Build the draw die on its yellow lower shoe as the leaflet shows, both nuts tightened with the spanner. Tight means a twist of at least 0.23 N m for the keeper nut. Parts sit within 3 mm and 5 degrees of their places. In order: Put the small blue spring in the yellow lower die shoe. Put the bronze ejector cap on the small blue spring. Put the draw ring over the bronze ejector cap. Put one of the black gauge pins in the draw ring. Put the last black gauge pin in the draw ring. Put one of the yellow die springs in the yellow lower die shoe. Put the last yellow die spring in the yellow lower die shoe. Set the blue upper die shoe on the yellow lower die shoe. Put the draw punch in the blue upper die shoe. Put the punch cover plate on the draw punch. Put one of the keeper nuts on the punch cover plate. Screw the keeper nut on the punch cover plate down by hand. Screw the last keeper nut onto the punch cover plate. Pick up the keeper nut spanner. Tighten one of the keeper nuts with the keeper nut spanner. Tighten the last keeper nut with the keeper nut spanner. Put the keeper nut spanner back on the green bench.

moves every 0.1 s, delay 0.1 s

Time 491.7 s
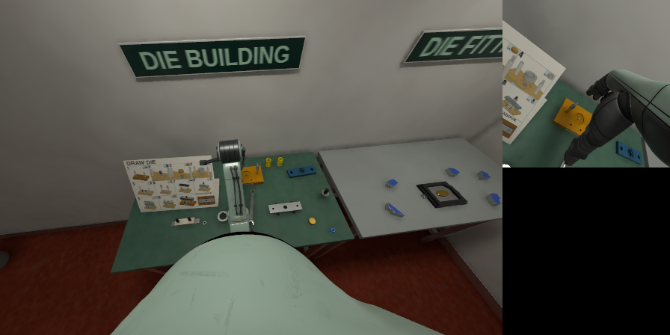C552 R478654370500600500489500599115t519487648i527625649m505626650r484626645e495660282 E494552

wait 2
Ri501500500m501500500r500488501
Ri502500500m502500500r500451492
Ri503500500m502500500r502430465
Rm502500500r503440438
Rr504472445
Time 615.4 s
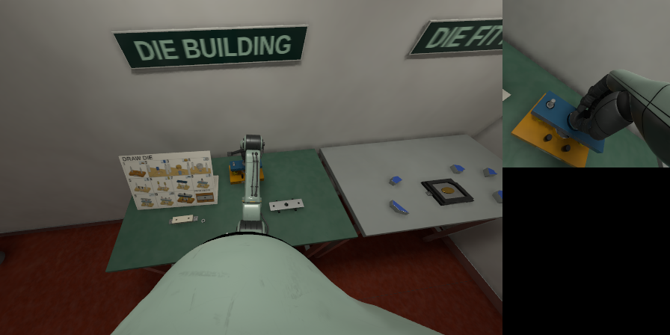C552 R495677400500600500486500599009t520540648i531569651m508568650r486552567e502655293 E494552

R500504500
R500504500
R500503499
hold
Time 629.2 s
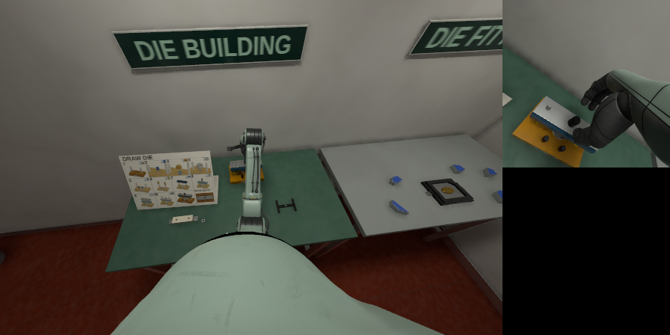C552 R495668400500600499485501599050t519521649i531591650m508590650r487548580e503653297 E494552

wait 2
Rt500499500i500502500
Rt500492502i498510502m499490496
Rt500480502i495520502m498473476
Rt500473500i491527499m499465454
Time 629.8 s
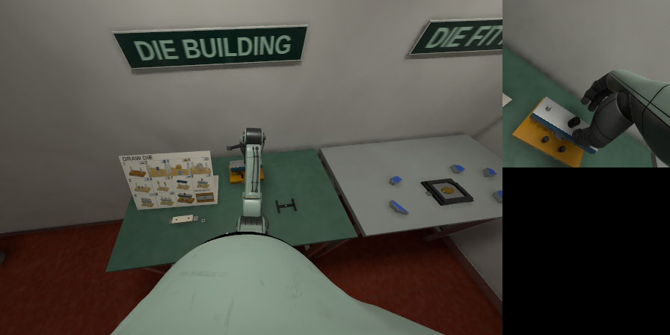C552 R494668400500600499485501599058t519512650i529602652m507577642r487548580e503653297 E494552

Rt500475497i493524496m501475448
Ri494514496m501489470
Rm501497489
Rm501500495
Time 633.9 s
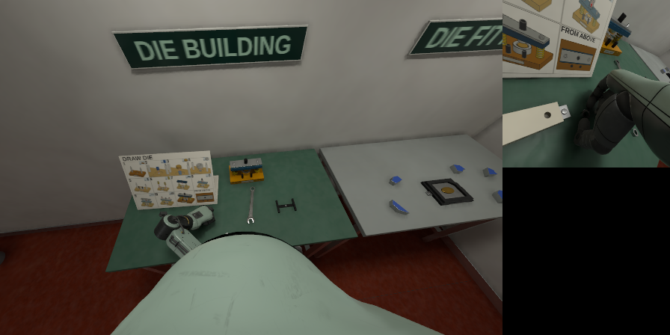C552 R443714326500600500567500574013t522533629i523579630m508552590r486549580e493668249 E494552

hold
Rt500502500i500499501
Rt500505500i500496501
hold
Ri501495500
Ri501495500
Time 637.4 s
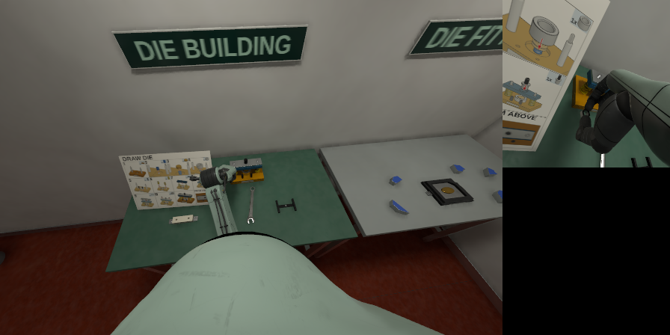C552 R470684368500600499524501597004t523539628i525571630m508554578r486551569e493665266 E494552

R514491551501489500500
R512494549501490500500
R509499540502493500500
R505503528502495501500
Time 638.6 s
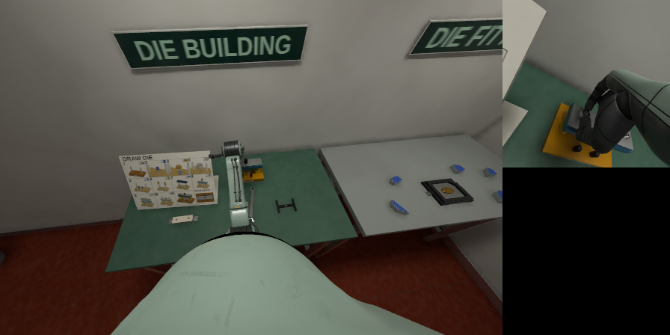C552 R478682398499600500503500600004t523539628i525571630m508554578r486551569e494657289 E494552

R500505500
R500505500
R500505500
hold
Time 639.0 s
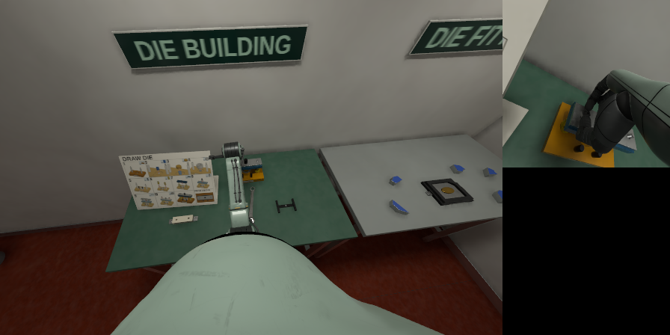C552 R478683398499600500503500600004t523539628i525571630m508554578r486551569e495657288 E494552

Ri500496498
hold
hold
R500502500
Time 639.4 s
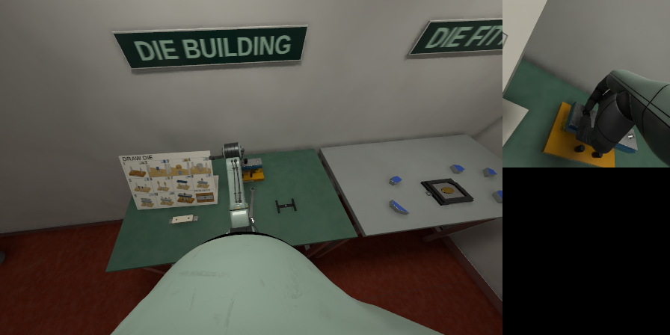C552 R478684398499600501503499600003t523539628i524571630m508554578r486551569e495657288 E494552

R500503500
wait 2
Rt500501499i500499499m500500502r500500501
Rt500497500i500504500m500500503r500499502
Rt499497500i502505500m500500503r500499503
Rt495498500i505503500m500500503r500499503
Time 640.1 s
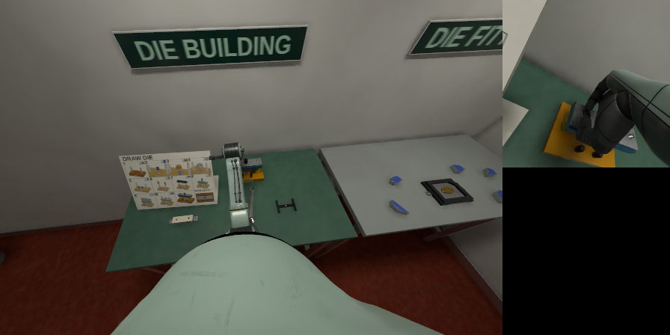C552 R478684399499600501503499600004t522539628i524571629m508553579r486550570e495657288 E494552

Rt490501500i509499500m500500503r500500503
Rt488503500i510496500
Rt492504500i507495500m500500502r500500502
Rt498505500i502494500
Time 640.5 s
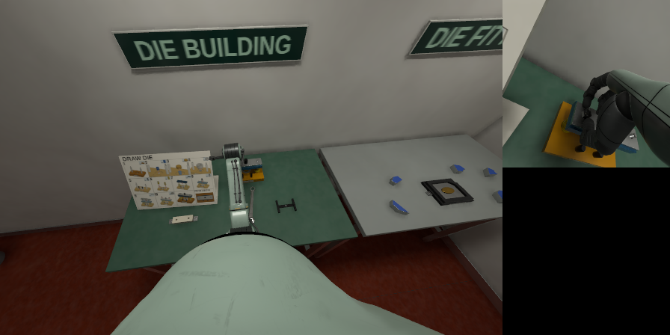C552 R478684398499600500503500600005t511539628i535572630m508553583r486550574e495657288 E494552

Rt503507500i497493499m500500501r500500502
Rt505507499i495493498m500500501
Rt505505499
Ri497497498m500500501
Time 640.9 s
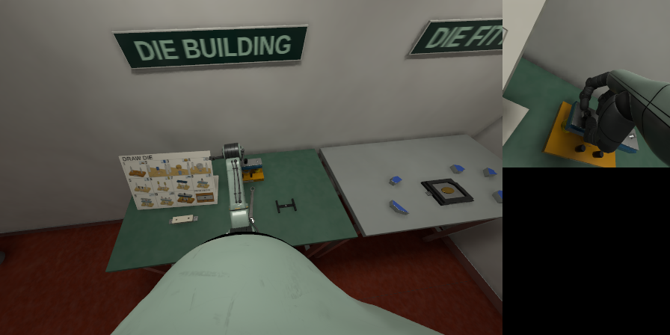C552 R478684398499600501503499600000t511543628i534567630m508553584r486550576e495657288 E494552

Rt506503498i497497498
Rt507502498i496497498m500500501
Rt507502498i495498498
Rt508503498i495497498r500500501
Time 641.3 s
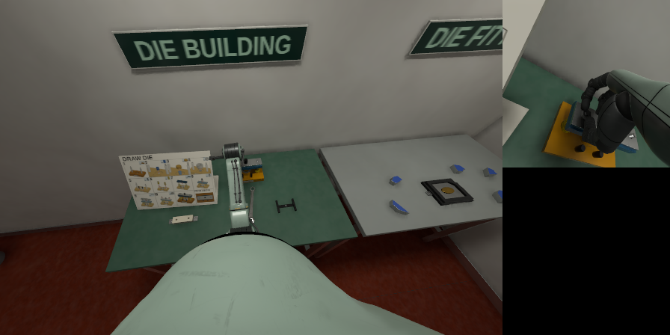C552 R478684398499600501503499600000t514542629i532568630m508553585r486550576e495657288 E494552

Rt507504498i495497498
Rt507504498
hold
Rt503499499i499501499
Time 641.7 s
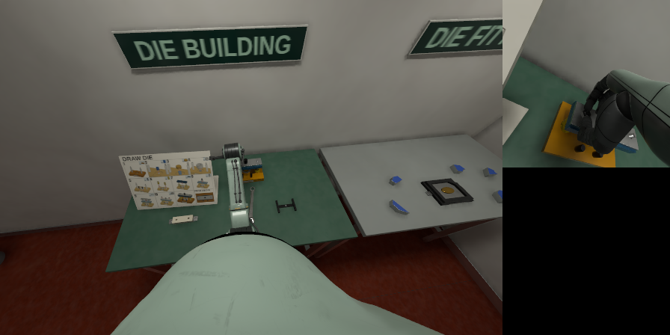C552 R478684398499600501503500600003t522539629i525570630m508553586r486550577e495657288 E494552

Rt502498499i499504499
Rt501497499i499505499
Rt497499500i502503500
Rt491500500i507500500
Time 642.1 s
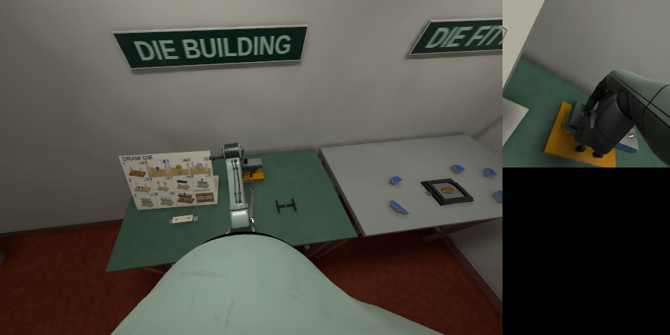C552 R478684398499600501503499600008t524536628i524574629m508553586r486550577e495657288 E494552

Rt487503500i511496500
Rt489504500i510495500
Rt495505500i505495500
Rt501506499i499494499
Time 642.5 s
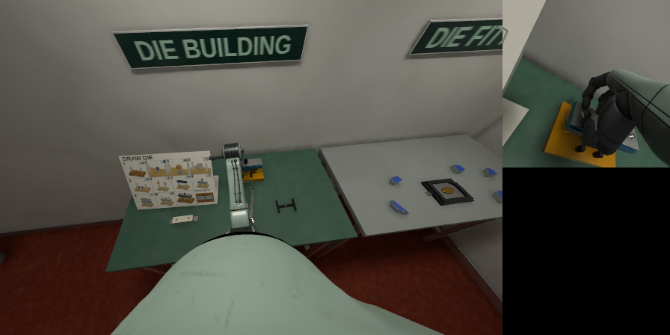C552 R478684398499600501503500600003t510539628i536571630m508553586r486550577e495657288 E494552

Rt505507499i496493498
Rt505505500
Rt505504500i497496499
Rt505503499i496497499
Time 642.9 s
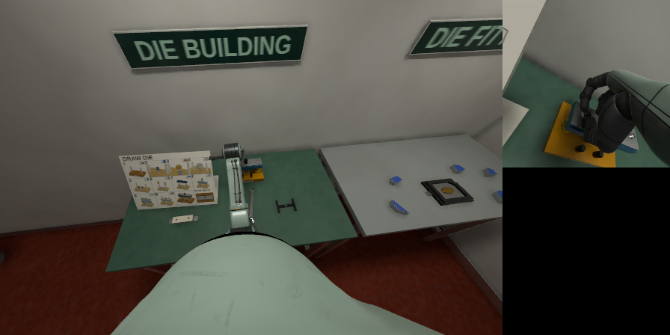C552 R478684398499600501503499600000t512543628i534567630m508553586r486550577e495657288 E494552

Rt506503498
Rt507503498i495497498
Rt507503498i495497497
Rt508503498i495497497
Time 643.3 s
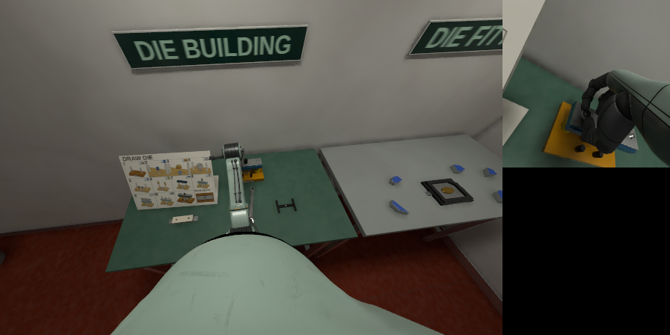C552 R478684398499600501503499600001t516541629i530569631m508553586r486550577e495657288 E494552

Rt507504497i496496497
Rt506505498i498496498
Rt503500500i499500500
Rt502498500i499503500
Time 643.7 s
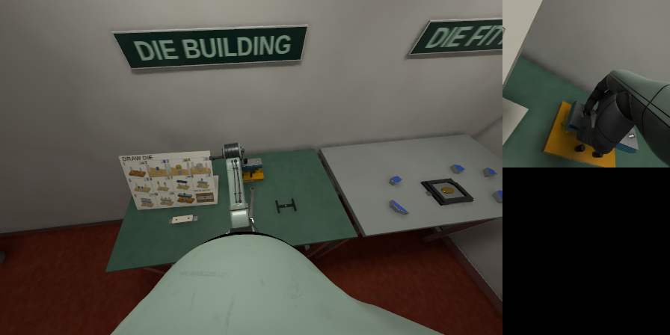C552 R478684398499600500503500600004t522539629i524570630m508553586r486550577e495657288 E494552

Rt502497499i499505499
Rt500498499i501504499
Rt494500500i506501500
Rt488501500i510497500
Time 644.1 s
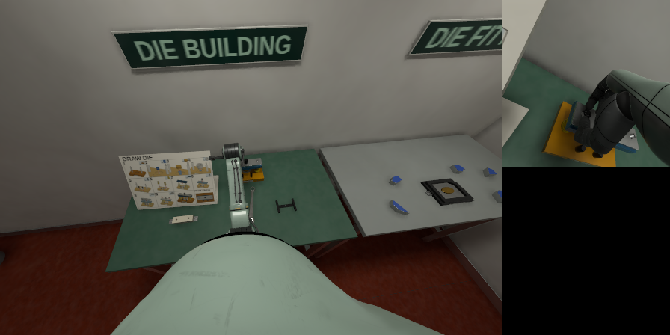C552 R478684398499600501503500600009t523536628i525575630m508553586r486550577e495657288 E494552

Rt487504500i511495500
Rt492504500i507495500
Rt499506500i501494500
Rt504507499i497493499
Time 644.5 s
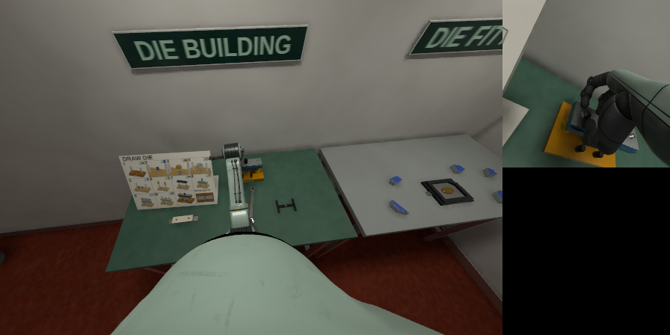C552 R478684398499600501503500600003t510540628i536571630m508553586r486550577e495657288 E494552

Rt505507499i495493498
Rt505505499i496496498
Rt505504499
Rt506503498i496497498
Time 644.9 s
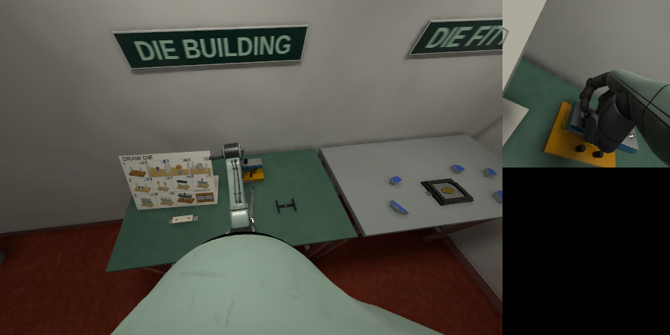C552 R478684398499600501503499600000t512543629i534567630m508553586r486550577e495657288 E494552

Rt507503498i496497498
Rt508503497i495497497
Rt508503497i495497497
Rt507504497i495497497
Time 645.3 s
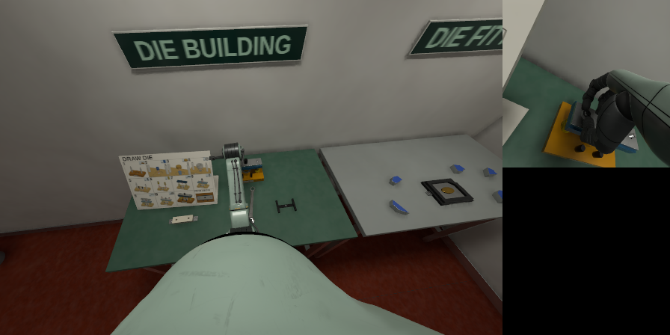C552 R478684398499600500503500600002t518540629i529569631m508553586r486550577e495657288 E494552

Rt506505498i497496498
Rt505505498
Rt502499500i499502500
Rt502498499i499505499
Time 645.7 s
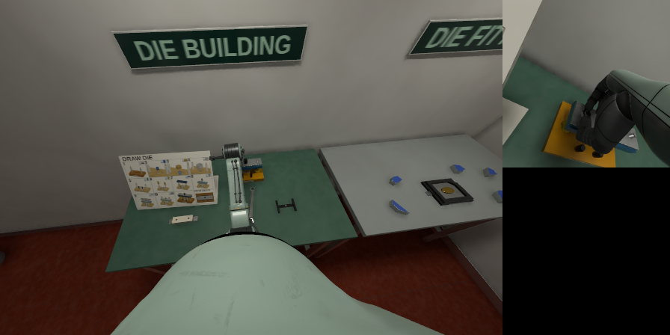C552 R478684398499600500503500600004t523539629i524570630m508553586r486550577e495657288 E494552

Rt500497499
Rt496499500i503502500
Rt490500500i508499500
Rt488503500i512496500
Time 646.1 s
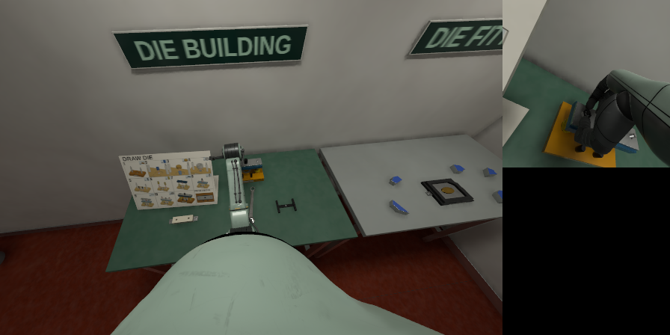C552 R478684398499600501503499600008t521536628i526575630m508553586r486550577e495657288 E494552

Rt490504500i509495500
Rt496505500i504494500
Rt501506500i498493499
Rt505507499i496493498
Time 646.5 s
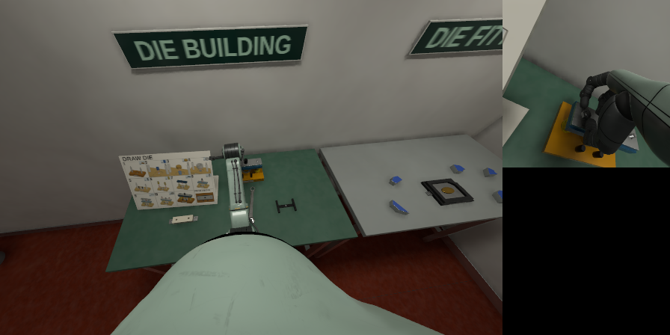C552 R478684398499600501503499600001t510541628i536569630m508553586r486550577e495657288 E494552

Rt505505499i496495498
Rt505504499
Rt505503499i496497498
Rt506503499i495497498
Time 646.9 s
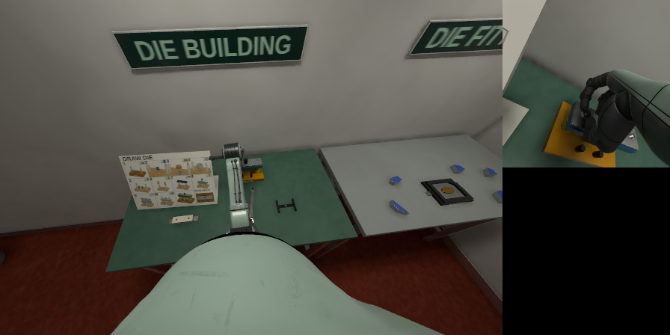C552 R478684398499600501503499600000t513542629i534567630m508553586r486550577e495657288 E494552

Rt507503498i495497498
Rt508503498i495497498
Rt508504497i496497497
Rt507504497i496496497
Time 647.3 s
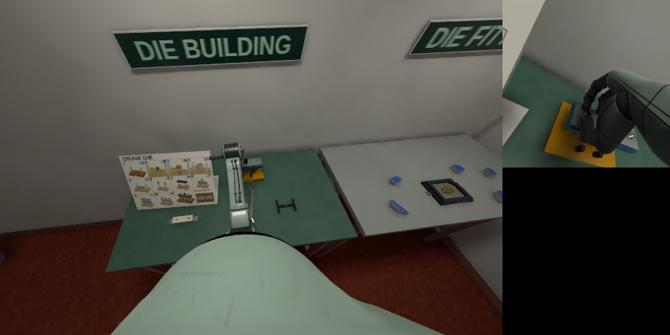C552 R478684398499600501503500600002t517540629i529570631m508553586r486550577e495657288 E494552

Rt506505498
R499500500t503500500i499500500
Rt502498500i500503500
Rt501497499i499505499
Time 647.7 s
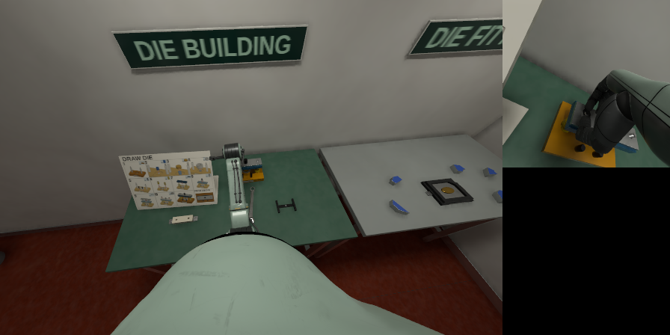C552 R478684398499600501503499600004t523538629i524571631m508553586r486550577e495657288 E494552

Rt498498499i502503499
Rt492500500i506501500
Rt488502500i511497500
Rt488504500i511495500
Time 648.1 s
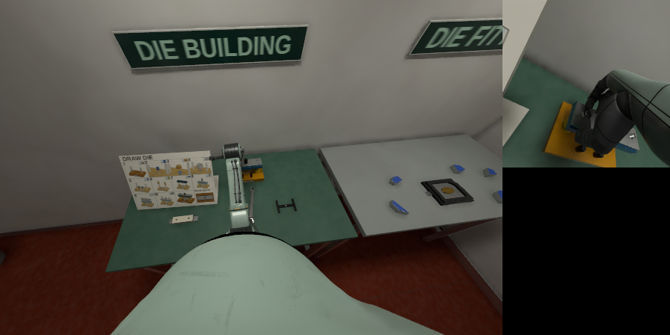C552 R478685398499600501503500600008t519537628i528575630m508553586r486550577e495657288 E494552

Rt493505500i506494500
Rt500506500i500494499
Rt504507499i496493498
Rt505506499i495494498
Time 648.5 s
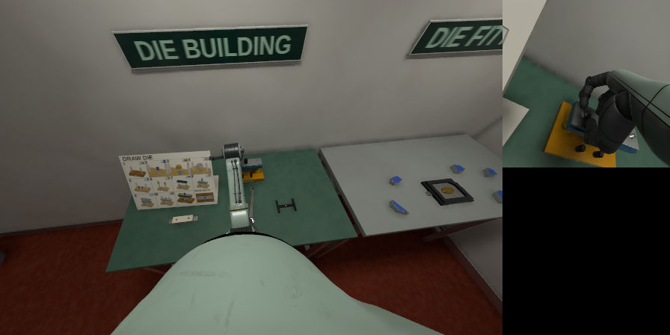C552 R478685398499600501503500600000t510542628i536568630m508553586r486550577e495657288 E494552

Rt505504499i496496499
Rt505503499i496497498
Rt506503498i496497498
Rt507503498i496497498
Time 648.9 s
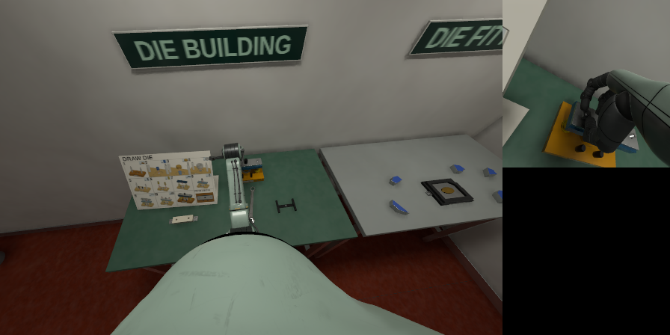C552 R478684398499600501503499600000t513542629i532568630m508553586r486550577e495657288 E494552

Rt508503498i496497498
Rt507503498i495497498
Rt507504497i495497497
Rt506505497
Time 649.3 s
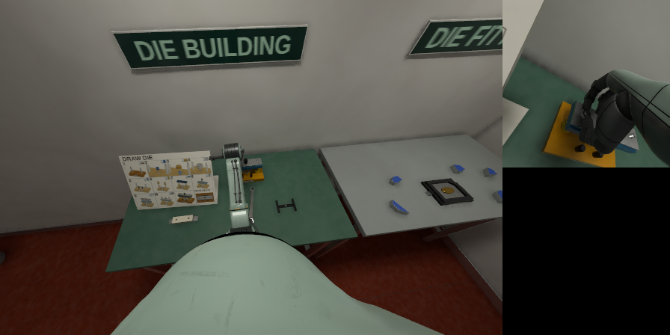C552 R478685398499600501503500600003t519540629i527570631m508553586r486550577e495657288 E494552

Rt505505498i499496498
Rt503498500i500502500
Rt502497500i500505500
Rt500497499
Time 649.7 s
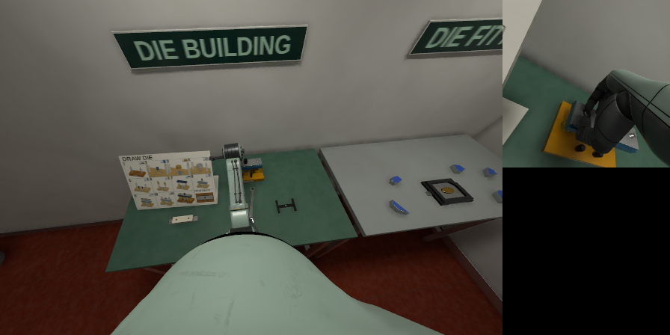C552 R478685398499600500503500600005t524538629i524572630m508553586r486550577e494657288 E494552

Rt494499500i504502500
Rt489501500i509498500
Rt487503500i511495499
Rt491504500i508494500
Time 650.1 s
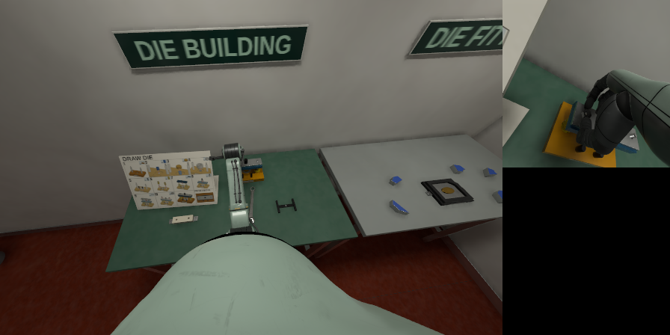C552 R478685398499600501503500600007t516537628i531574630m508553586r486550577e495657288 E494552

Rt497505499i502494499
Rt503507499i498494499
Rt505507499i496494498
Rt505505500
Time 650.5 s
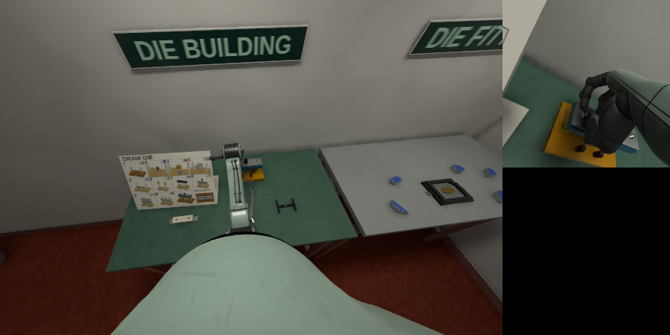C552 R478685398499600501503500600000t511543628i535567630m508553586r486550577e495657288 E494552

Rt505504499i496496498
Rt506503499i496497498
Rt506502498i495497497
Rt507503498i495497497
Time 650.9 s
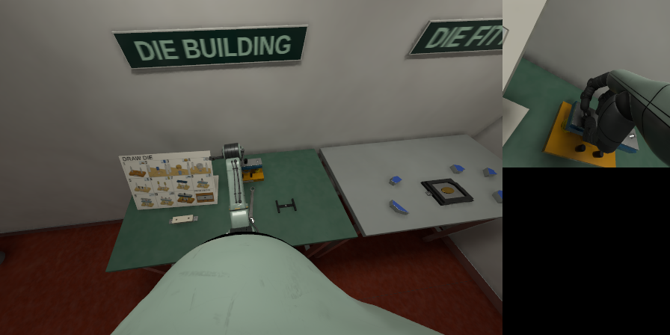C552 R478684398499600501503499600000t514542629i532568631m508553586r486550577e495657288 E494552

Rt507503498i495497497
Rt507504498i495497498
Rt507504498
hold
